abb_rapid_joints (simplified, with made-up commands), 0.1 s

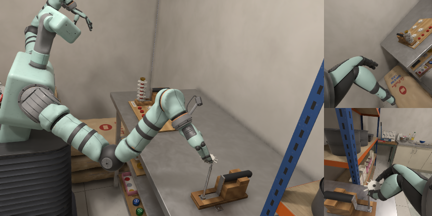R joints 61 45 30 91 33 -134 126, 580 -602 192, 60 -17 -78, -27 -96 0, 16, tips 13 20 105, 13 60 106, 5 37 56. L joints -61 95 134 100 158 -133 67, 330 453 374, 0 0 -100, -100 0 0, 81, tips 13 10 103, 18 -89 104, 3 -89 105. Torso joints 117. Base. Camera 175 -1086 619, 39 82 -43, 92 -38 11
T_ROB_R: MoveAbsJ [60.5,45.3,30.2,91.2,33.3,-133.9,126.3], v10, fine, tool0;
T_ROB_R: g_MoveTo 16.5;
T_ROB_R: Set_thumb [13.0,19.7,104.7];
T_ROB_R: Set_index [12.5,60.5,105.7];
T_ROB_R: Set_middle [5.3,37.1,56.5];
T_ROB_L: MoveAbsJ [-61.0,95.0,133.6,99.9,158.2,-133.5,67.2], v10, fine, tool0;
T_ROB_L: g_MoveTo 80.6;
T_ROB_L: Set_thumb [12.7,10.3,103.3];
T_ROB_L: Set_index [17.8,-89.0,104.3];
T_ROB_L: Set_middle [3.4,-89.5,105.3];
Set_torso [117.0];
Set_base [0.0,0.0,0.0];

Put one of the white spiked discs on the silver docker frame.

T_ROB_R: MoveAbsJ [60.2,46.4,28.2,88.4,32.8,-130.3,126.8], v150, fine, tool0;
T_ROB_R: g_MoveTo 1.7;
T_ROB_R: Set_thumb [13.0,26.2,103.2];
T_ROB_R: Set_index [13.5,53.5,104.2];
T_ROB_R: Set_middle [5.3,37.1,56.7];
T_ROB_L: MoveAbsJ [-60.9,94.9,133.5,100.0,158.2,-133.4,67.2], v10, fine, tool0;
Set_base [0.0,0.1,0.0];
